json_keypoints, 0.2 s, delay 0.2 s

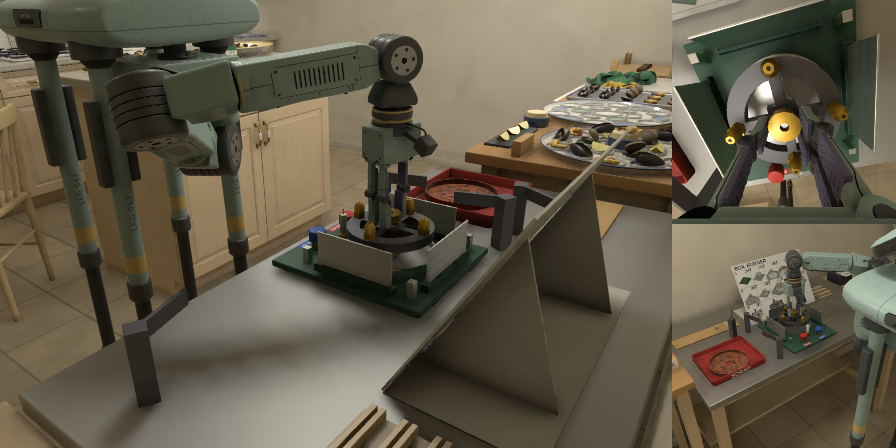R 643 46 105, 0 0 -100, -18 -98 0, 35. Base. Camera 1114 -643 445, -60 70 -40, 76 64 -2
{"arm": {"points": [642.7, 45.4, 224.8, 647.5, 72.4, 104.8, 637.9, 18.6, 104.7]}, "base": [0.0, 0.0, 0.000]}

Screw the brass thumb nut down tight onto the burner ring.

{"arm": {"points": [644.6, 45.6, 223.7, 664.4, 58.1, 103.7, 624.8, 33.2, 103.7]}, "base": [0.0, -0.2, 0.000]}
